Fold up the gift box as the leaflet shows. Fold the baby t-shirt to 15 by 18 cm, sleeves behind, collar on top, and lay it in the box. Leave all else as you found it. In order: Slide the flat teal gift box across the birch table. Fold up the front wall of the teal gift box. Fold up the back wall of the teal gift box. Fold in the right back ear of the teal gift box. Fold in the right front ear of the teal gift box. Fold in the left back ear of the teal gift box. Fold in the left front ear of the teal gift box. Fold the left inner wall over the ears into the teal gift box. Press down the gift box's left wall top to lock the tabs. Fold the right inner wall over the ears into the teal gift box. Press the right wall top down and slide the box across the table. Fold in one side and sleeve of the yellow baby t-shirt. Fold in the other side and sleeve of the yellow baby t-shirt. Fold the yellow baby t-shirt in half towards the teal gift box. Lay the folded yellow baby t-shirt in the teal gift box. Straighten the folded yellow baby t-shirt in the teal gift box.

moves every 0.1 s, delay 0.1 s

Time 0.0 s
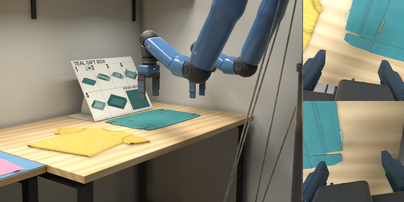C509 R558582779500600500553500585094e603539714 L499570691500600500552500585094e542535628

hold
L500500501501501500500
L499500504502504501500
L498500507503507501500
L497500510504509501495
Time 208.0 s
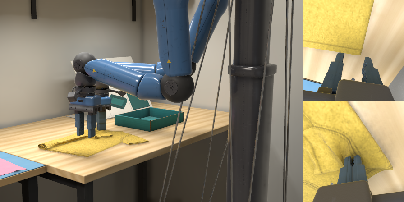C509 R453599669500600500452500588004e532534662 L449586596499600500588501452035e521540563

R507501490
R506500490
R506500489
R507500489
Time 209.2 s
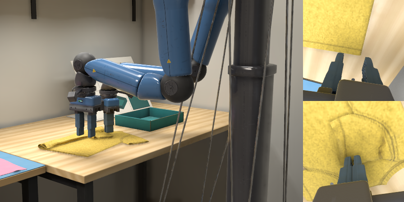C509 R462597655500600500452500588004e542538659 L449586596499600500588501452035e521540563

R509491492500500500507
R512490491
R516488488500500500504
R519489486
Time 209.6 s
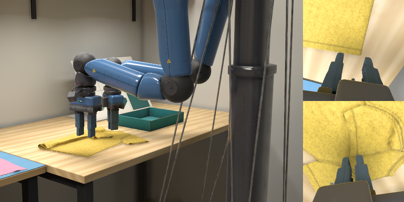C509 R467593651500600500452500588015e546539658 L449586596500600500588501452035e521540563

R521491486500500499504
R522495485
R523499485499500500503
R524501486
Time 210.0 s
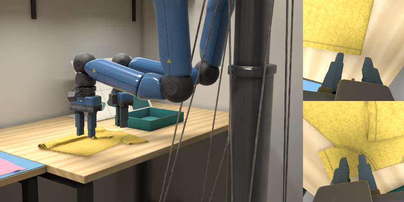C509 R476590645500600500452500588022e553540657 L449586596500600500588501452035e521540563

R524502486500500500503
R523504486
R521505488
R516504491
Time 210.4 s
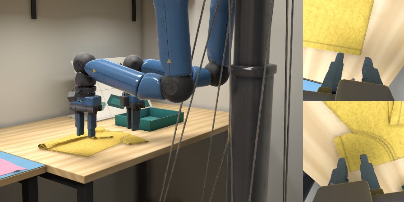C509 R487591639500600500452500588025e563541658 L449586596499600500588501452035e521540563

R511503493
R506502496
hold
hold
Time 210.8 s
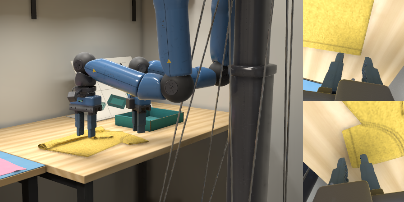C509 R491592636500600500452500588025e567541660 L449586596499600500588501452035e521540563

R500501501 L501502500
R500503501 L501505500500500499497
R501505501500499500500 L501508499
R501506501 L501510499
R501507502500499500500 L502512499
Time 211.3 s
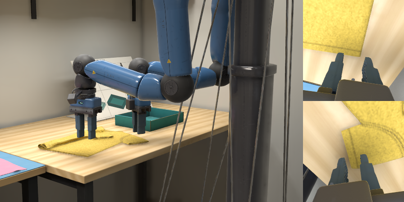C509 R491594636500600500451500587025e567541660 L449589596500600500588500452035e521540563

R501508502 L502512499500500501495
R501508501500499500500 L502513499
R500507500500498500500 L501513499
R500508500 L500513499
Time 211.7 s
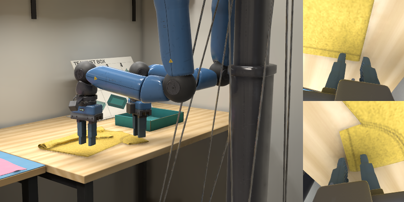C509 R491597637500600500450500587025e568541660 L450594596500600500588500452028e523540562

R500508500 L500512500
R500507500 L500512500
R501506500 L500510500500500500497
R500505500 L500508500
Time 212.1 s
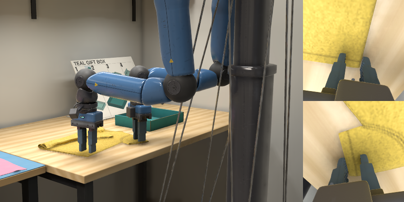C509 R491601637500600500449500586025e568541660 L450600596500600500588500452028e523540562

R500504500 L500505500500500500497
L500503500
hold
hold
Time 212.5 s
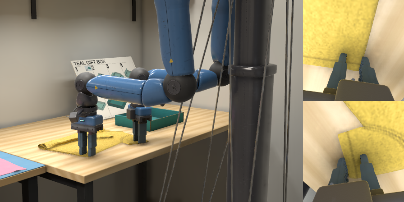C509 R491602637500600500449500586025e568541660 L450602596500600500588500452025e523540562

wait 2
R500501501
R499501501500500500494 L499501500500500500495
R499501502 L498501501
R499501503500500500490 L498502502500500499490
R499501503500500500490 L498502502500500499490
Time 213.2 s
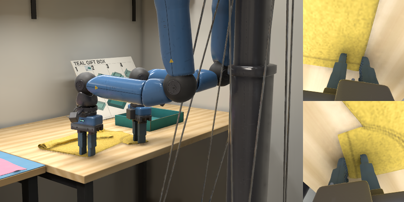C509 R491602637500600500449500586025e568541660 L450602596499600500588501452025e522540562

R499501503500500499490 L498501501500500500496
R499501503 L498502501
R498501503500500500494 L498502501500500500494
R498501503500500500494 L497501501500500499494
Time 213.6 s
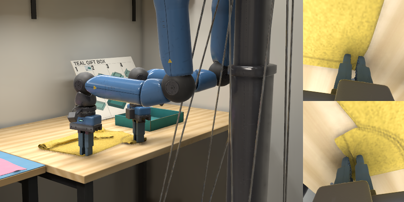C509 R491602639500600500449501586011e568541660 L449602596499600500588501452011e521540562

L498502501
R499501502 L498502501
hold
hold
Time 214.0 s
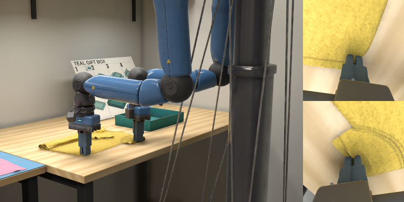C509 R490602639500600499449501586004e567541660 L448602597500600500588500452004e520540563

hold
hold
R499497501500499500500 L500499500
R499493501500497500500 L499496500
R499491501499495499500 L499495501
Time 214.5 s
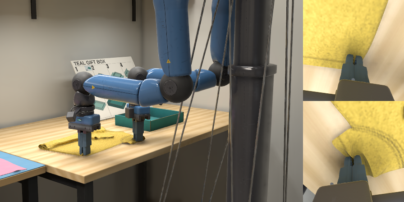C509 R490601640500600499448501585004e567541660 L448602597500600500588500452004e520540563

R498491501499494499500 L499495501
R497491502499494499500 L499495501
R497491502499494499500 L499495501499500499500
R495490503498494499500 L498495501
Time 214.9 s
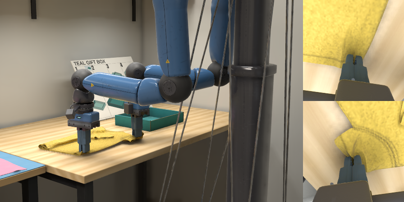C509 R489597640502600498440503580004e566541659 L447600597500600500588500452003e520540563

R493490504498494499500 L497495501499501499500
R492490505499493499500 L496495502499501499500
R491490505499492498500 L496495503499500498500
R489490507499492498500 L495495503499500498500
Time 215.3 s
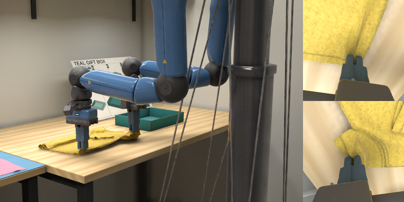C509 R486593642504600496432506573004e563541659 L446597598502600499587497451003e517541564

R487490508498492498500 L495495503499501498500
R486491508498492498500 L494495504499501498500
R485492509499492499500 L493495504499500497500
R483493510499491499500 L492496504498500497500
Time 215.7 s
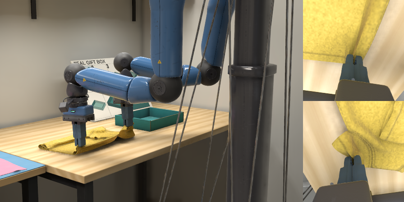C509 R480588646507600493424510564004e555540658 L443595600506600497587494451003e513541566

R482494511499491498500 L493497504498500497500
R482495511499491498500 L492497505499501497500
R482497511499491498500 L492498505498501497500
R481498511499491498500 L492498505498500497500
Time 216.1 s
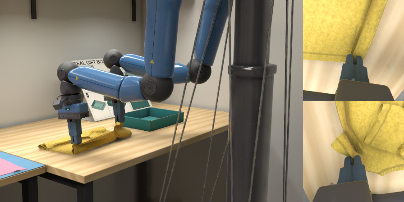C509 R472586650511599493416513553004e546539658 L440594602510599495586489450003e506541570

R481499512499491498500 L492499505498500497500
R482500511499491498500 L492500505498501496500
R482501511499492498500 L492501505498501496500
R483502510499492498500 L492501504498500496500
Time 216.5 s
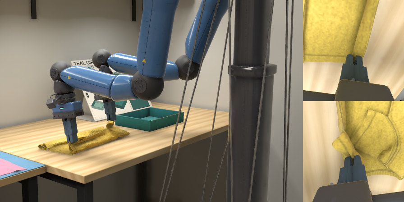C509 R464586655516598493410517540004e536536659 L436594604516598491585482450003e499540573

R484504509499491498500 L493501504498500496500
R485505509500491498500 L494502504498500497500
R487505508500492498500 L494502503497501497500
R489506507499492499500 L495502502497501496500
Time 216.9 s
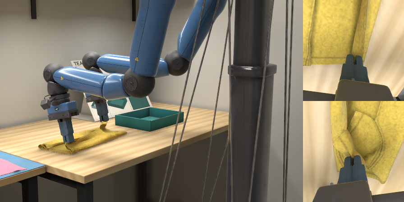C509 R457588660520598494406521528004e526532661 L433595606521597488584476451003e493539576

R490507506499492499500 L496503503498500496500
R492507505500493498500 L497503502498500496500
R493506504500493498500 L497503502498500496500
R495506503500494499500 L497503501498500497500
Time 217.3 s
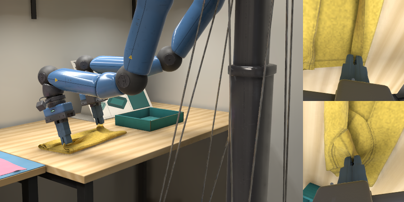C509 R453591662524597496404524516004e519528661 L431596607527595484581468451003e487538579

R496506502500494499500 L498503501498501497500
R497507502500494499500 L499503501498501497500
R498506501500495499500 L500503501498500497500
R499505501500495499500 L500502500498500497500
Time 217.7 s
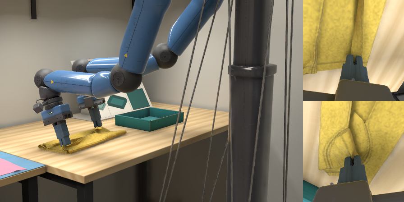C509 R451594663526596498404526508004e515525661 L431598607532593481579463452003e483536582

R499504500500496499500 L499501500499500498500
R500502500500498499500 L500501500
L500501500500500499500
hold
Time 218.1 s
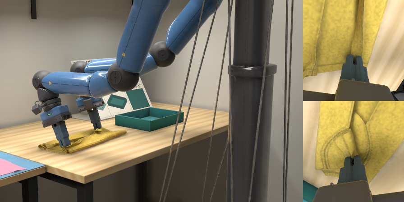C509 R451596663528596499404528503004e513523661 L430598607534592479578460452003e481535583

hold
R502500500500500500510 L502498499500500500511
R505499499500500500522 L504497498500500500523
R507498499 L505497497
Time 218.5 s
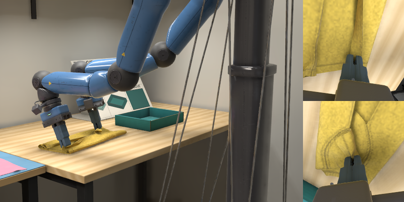C509 R451596663528596499404528503004e513524661 L431598607535591479578459452003e481535583

R506497500 L506497496
R504499500
hold
R500500500
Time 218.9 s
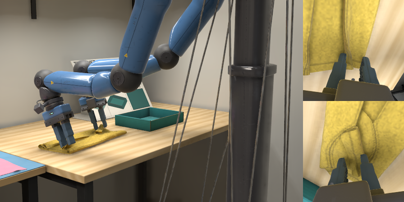C509 R454595663528596499404528503026e516526661 L433597606535591479578459452026e483536582

hold
hold
hold
hold
hold
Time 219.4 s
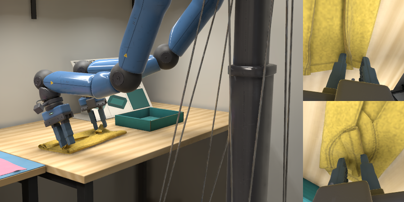C509 R453595663528596499404528503026e516526661 L432597606535591479578459452026e483536582

hold
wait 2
R501500500500500501500 L501500500500500501500
R501500499500500502500 L501501499501500503500
R502501499500500503500 L502501499502500504500
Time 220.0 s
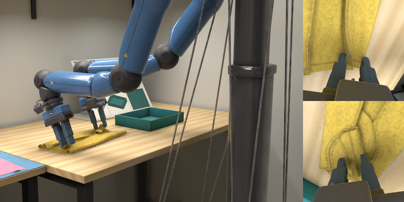C509 R453595663527596499404527503026e516526661 L432597606535592479578460452026e483536582

R502502499500500504500 L502501499502500504500
R502502499500500504500 L501501500503500504500
R501501499500500505500 L501502500504500505500
R501502499500500505500 L500502499504500506500
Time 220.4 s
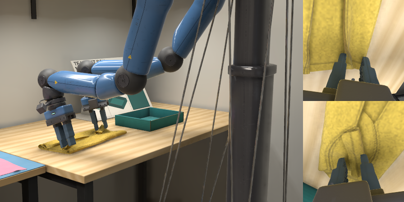C509 R454596663522598499403522503026e520528661 L433598606529594483581467451026e487538579

R500501500500500505500 L500501499503500506500
R499501500501500505500 L500500500503500506500
R499501500501500505500 L499500501503500506500
R499501500500500505500 L498501501504500505500
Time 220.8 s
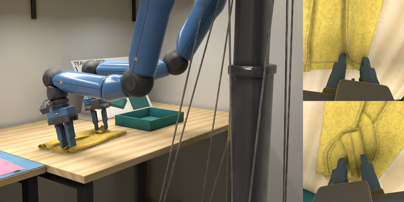C509 R454597663514599499401514503026e525531661 L433599606520597488583477450026e493539577

R497500500500500506500 L498501500504500505500
R495500499500500506500 L497500501503500506500
R494500499500500505500 L497500502503500506500
R492499499500500505500 L497500502504500506500
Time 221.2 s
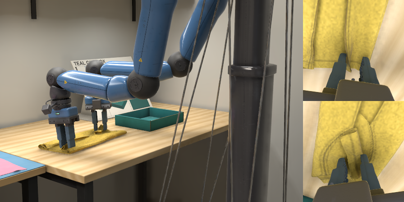C509 R453597663506600500400506503026e529533660 L432599606512599493585487449026e497540574

R491499499500500505500 L495499502504500506500
R492500499500500505500 L495499502503500506500
R492500499500500505500 L494500503503500506500
R491500499500500505500 L494500503504500505500
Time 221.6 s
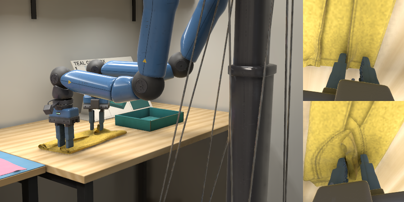C509 R449597662498600500400498503026e530533660 L430599607502600498585497448026e500541573

R490499500500500505500 L494500503504500505500
R489499500501500506500 L494500504503500506500
R489500499501500506500 L493499504503500506500
R489500499500500505500 L491499505504500506500
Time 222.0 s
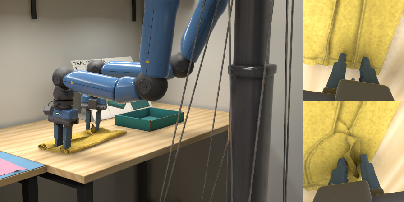C509 R444597662490600500401490503026e530533660 L427599608494600504585507448026e503541571

R488498500500500504500 L490499505504500506500
R488497500500500503500 L489499506503500505500
R490496500500500503500 L487498507503500505500
R494494500 L489496505502500504500
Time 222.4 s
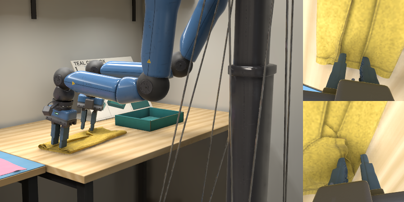C509 R439596662484599500401484503026e528533660 L423598611486599509584517449026e503541571

R497491500 L494492503502500503500
R498489500 L497489502
R500490500 L499488501501500502500
R500492500 L499489501
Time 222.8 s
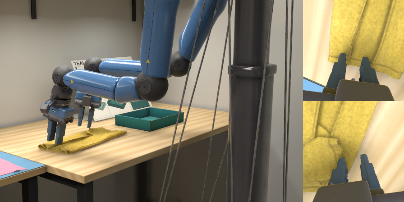C509 R437593662482598500402482503026e527532660 L419595613481597512583522449026e503541571

R500493500 L500492500500500501500
L499495500
hold
hold
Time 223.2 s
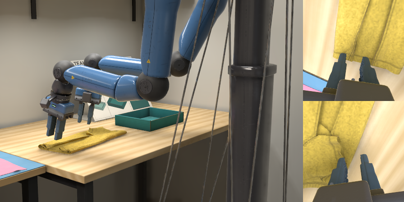C509 R437590662482598500402482503026e527532660 L419592613479597512583524449026e503541571

hold
R500499500
L500499500
R500499500e499506500 Le500507500
Re499512500 Le500512500
Re499514500 Le499515500
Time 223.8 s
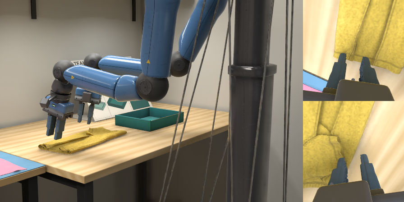C509 R437590662482598500402482503026e527533660 L419592613479597512583524449026e503542571

Re499515500 L500498500e498515501
R500499500e498516500 Le498517501
Re497517500 Le497519501
Re497518500 Le496519502
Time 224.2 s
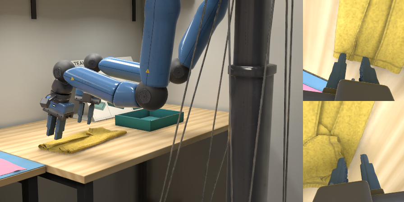C509 R437590662482598500402482503026e527540660 L419591613479597512583524449026e502549571

Re496518500 Le496519502
Re496518500 L500500500e495519502
Re495518500 Le495519502
Re495517500 L500500500e495518503
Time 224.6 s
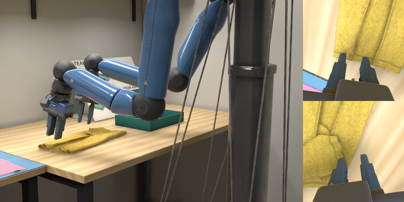C509 R437590662482598500402482503026e526548660 L419592613479597512583524449026e500557572

R500500500e496514500 Le495516502
Re496512500 Le496513502
Re497509500 Le497510502
L500501500
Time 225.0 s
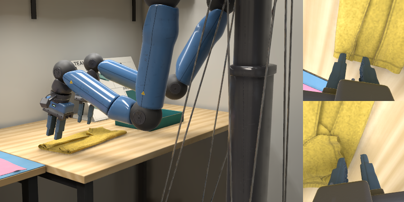C509 R437590662482598500402482503026e524555660 L419592613479597512583524449026e498564573

Re499503500 Le499504500
hold
hold
R500500500
